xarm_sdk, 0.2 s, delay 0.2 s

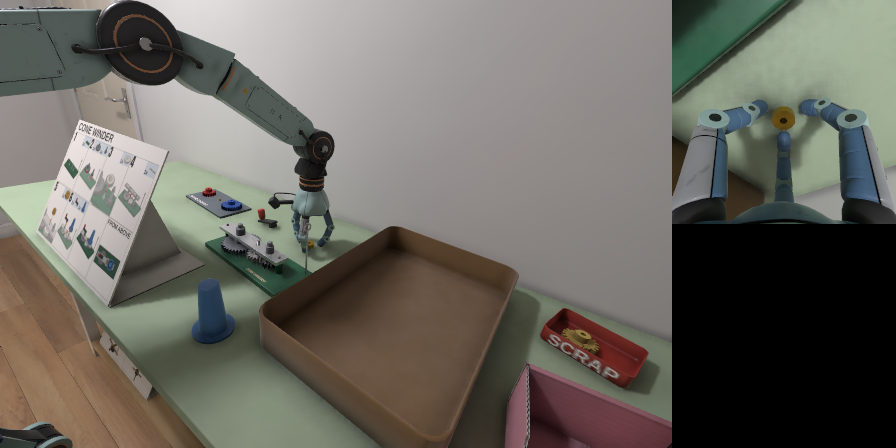R 597 -283 16, 0 0 -100, 97 26 0, 44, tips 0 -29 147, 26 15 147, -26 15 147. Base. Camera 3 -645 403, 81 40 -43, 47 -88 8
arm.set_servo_cartesian([596.7, -282.5, 15.8, -179.8, 0.1, 105.0])
arm.set_gripper_position(261)
arm.move_thumb(0.0, -29.4, 147.1)
arm.move_index(26.1, 14.9, 146.8)
arm.move_middle(-26.0, 14.9, 146.8)
base.move(0.0, 0.0, 0.0)

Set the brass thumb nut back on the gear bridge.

arm.set_servo_cartesian([596.7, -282.6, 15.8, -179.8, 0.1, 105.0])
arm.set_gripper_position(109)
arm.move_thumb(0.0, -14.6, 143.9)
arm.move_index(11.9, 6.3, 142.7)
arm.move_middle(-11.8, 6.3, 142.7)
base.move(0.0, -0.2, 0.0)
